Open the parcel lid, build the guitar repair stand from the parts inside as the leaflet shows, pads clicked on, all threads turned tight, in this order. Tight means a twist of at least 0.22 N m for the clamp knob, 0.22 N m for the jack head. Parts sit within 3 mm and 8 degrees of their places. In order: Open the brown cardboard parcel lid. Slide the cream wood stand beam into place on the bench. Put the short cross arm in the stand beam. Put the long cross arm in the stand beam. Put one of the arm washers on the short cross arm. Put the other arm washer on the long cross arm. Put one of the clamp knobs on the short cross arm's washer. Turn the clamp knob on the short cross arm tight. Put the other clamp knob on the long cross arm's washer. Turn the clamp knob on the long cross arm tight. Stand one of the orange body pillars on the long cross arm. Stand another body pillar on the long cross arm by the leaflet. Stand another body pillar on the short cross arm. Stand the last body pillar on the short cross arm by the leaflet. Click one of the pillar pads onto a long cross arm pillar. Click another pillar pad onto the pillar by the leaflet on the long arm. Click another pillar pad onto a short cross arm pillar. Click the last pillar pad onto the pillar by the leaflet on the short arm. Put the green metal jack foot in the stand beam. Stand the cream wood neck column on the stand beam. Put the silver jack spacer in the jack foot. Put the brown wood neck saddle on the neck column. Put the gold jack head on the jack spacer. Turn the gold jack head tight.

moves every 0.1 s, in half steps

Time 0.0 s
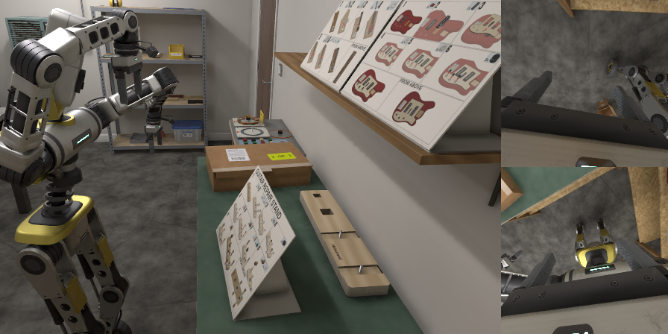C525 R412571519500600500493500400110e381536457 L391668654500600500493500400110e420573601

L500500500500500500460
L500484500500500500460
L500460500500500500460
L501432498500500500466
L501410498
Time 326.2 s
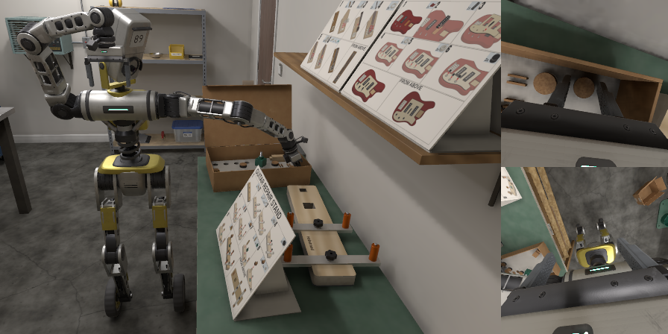C525 R382571558500600500401500487110e315536575 L568689640541591511523501403048e495603598

hold
hold
hold
hold
L500500500497500499460
L500500500499500498460
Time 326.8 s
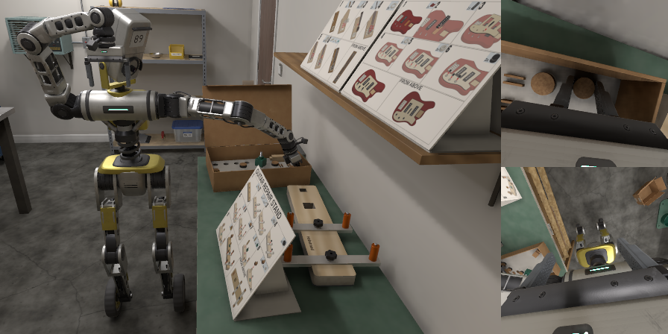C525 R382571558500600500401500487110e315536575 L568689640541591510522500403037e495603598

L500500500500500500463
hold
hold
hold
L499476503
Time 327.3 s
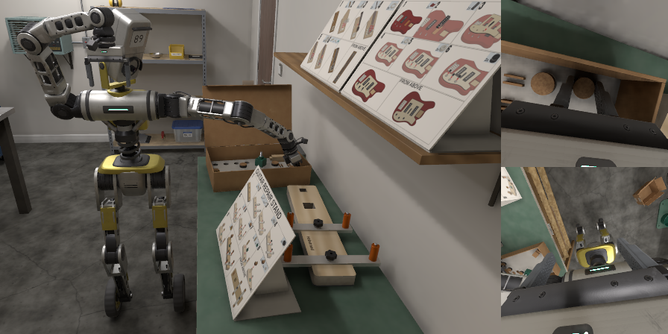C525 R382571558500600500401500487110e315536575 L568689640541591510522500403037e495603598

L499450503503500501500
L501426497e488468474
L500412496e486460474
L501406493498506501500
L500410488497512499500
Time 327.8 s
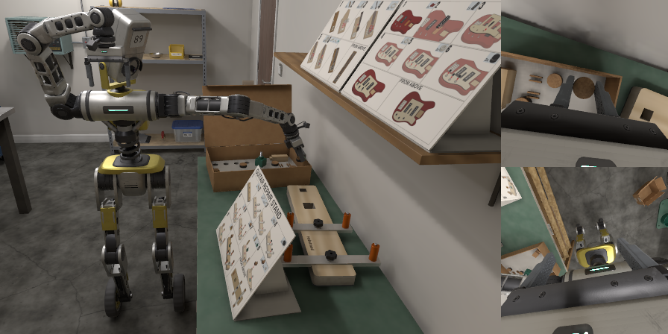C525 R382571558500600500401500487110e315536575 L568667639541591509519501402037e492594592

L501428486499512498500
L500448488500510500500
L502472495
hold
hold
hold
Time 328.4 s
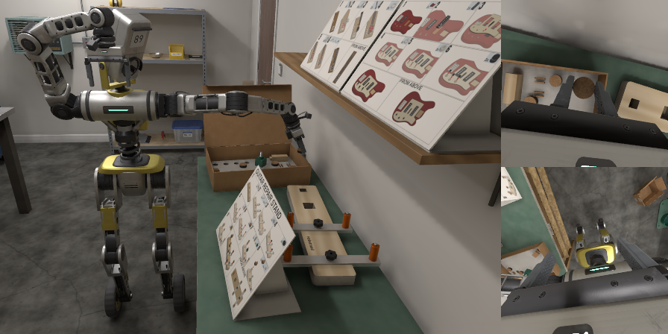C525 R382571558500600500401500487110e315536575 L568657637541591506514501401037e491590590

hold
hold
L500502500
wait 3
B502500500
B506500500
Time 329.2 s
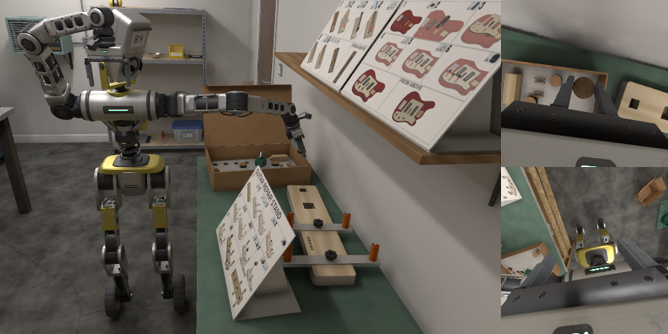C525 R382571557500600500401500487110e315536575 L568658637541591506514501401037e491590590

L500500500 B513500500
B521500500
B528500500
B534500500
B540500500
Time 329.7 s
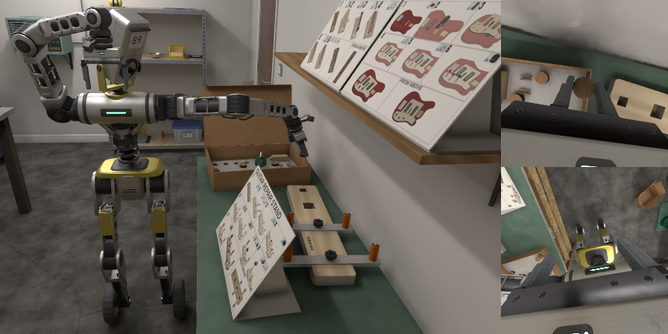C525 R383571545500600500401500487110e316536563 L570658625541591506514500401037e492590578

B546500500
B552500500
B557500500
B560500501
B564500501
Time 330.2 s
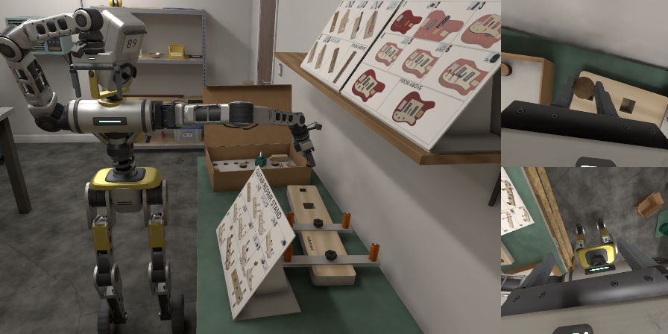C525 R387571517500600500401500487110e320536535 L574658596541591506514501401037e496590549

B567500500
B569500500
B571500500
B572500500
B572500500
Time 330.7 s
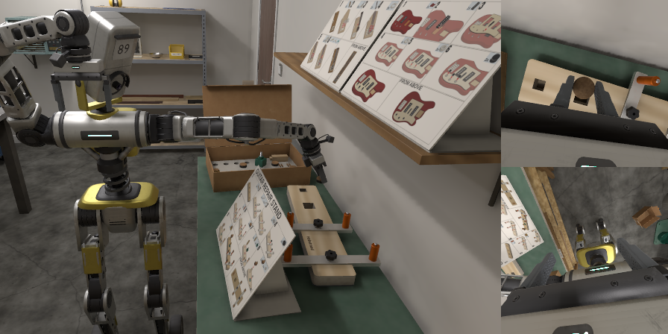C525 R392571479500600500401500487110e325536497 L578658559541591506514501401037e501590512

B571500500
B570500500
B569500500
B566500500
B563500501
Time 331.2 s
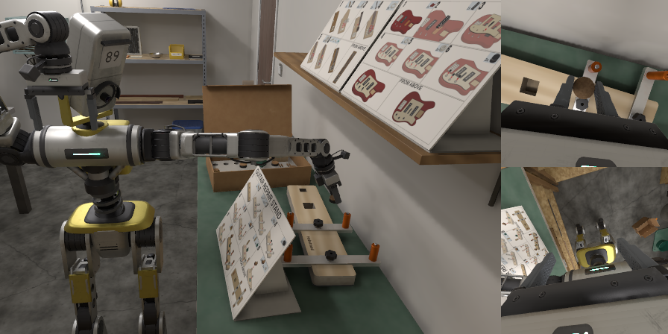C525 R397571441500600500401500487110e330536459 L583658521541591506514501401037e506590474

B559500501
B555500500
B549500500
B544500500
B538500500
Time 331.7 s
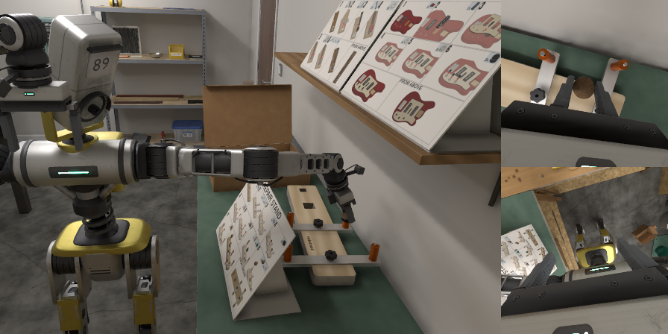C525 R401571413500600500401500487110e334536431 L587658493541591507514501401037e510590446

B532500500
B525500500
B518500500
B511500500
B505500500
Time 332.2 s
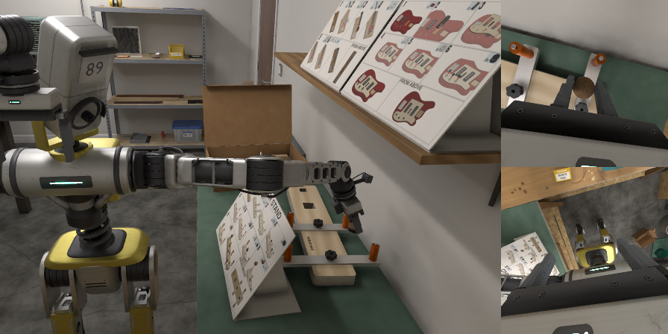C525 R402571400500600500401500487110e335536418 L589658480541591507514501401037e511590433

hold
hold
hold
hold
hold
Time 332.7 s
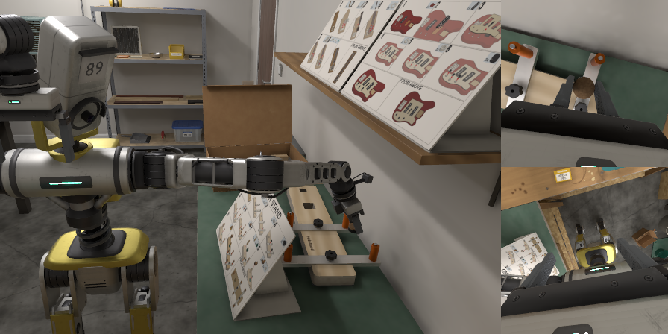C525 R402571400500600500401500487110e335536418 L589658480541591506514501401037e511590433

L526494493500504500500
L553488485500508500500
L572496481500512500500
L579510478499514498500
L557528483
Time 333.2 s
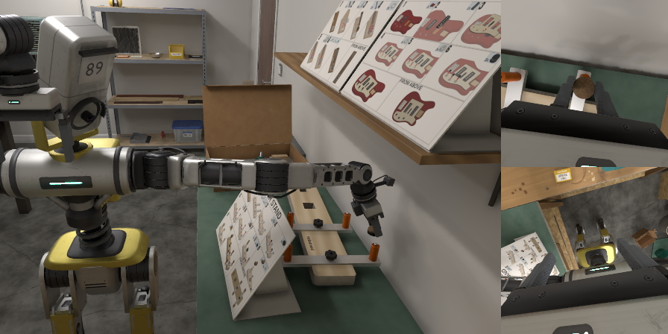C525 R402571400500600500401500487110e335536418 L604658476542591503505501400037e516596443

L527542492
L508532498
hold
hold
hold
hold
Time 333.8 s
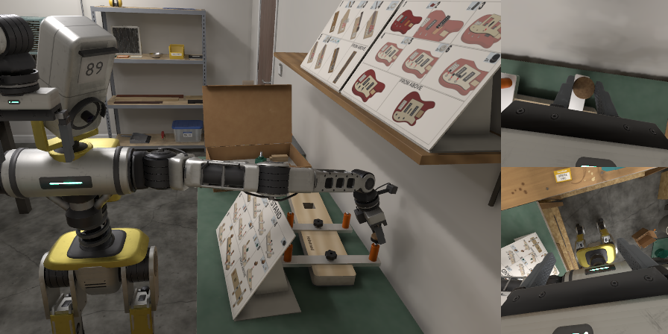C525 R402571400500600500401500487110e335536418 L606663476542591502505500400037e517600447

L502504499
L502508499
L500512500
L500512500
L500510500
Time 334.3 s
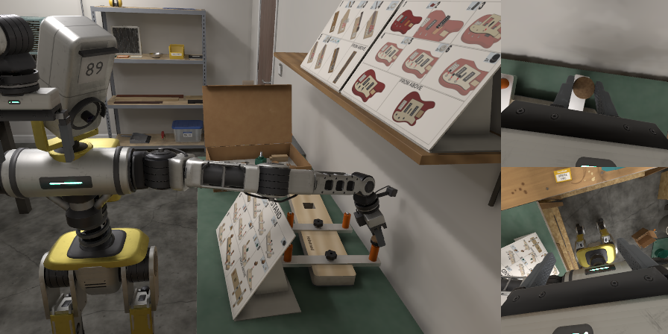C525 R402571400500600500401500487110e335536418 L606666475542591502505500400037e518601448

L502508499
hold
L501502502
L499502503
L498502501
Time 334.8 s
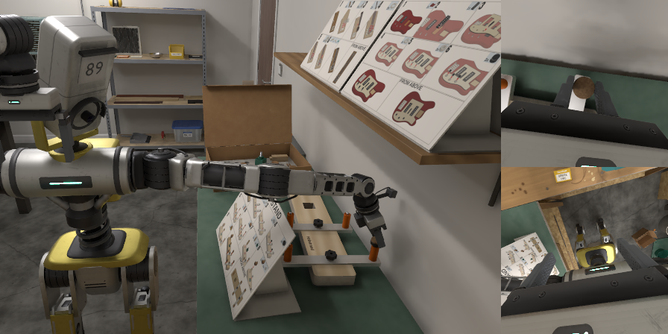C525 R402571400500600500401500487110e335536418 L607667476542591502505500400037e518602448

L497502499
L499502498
hold
L502502499
hold
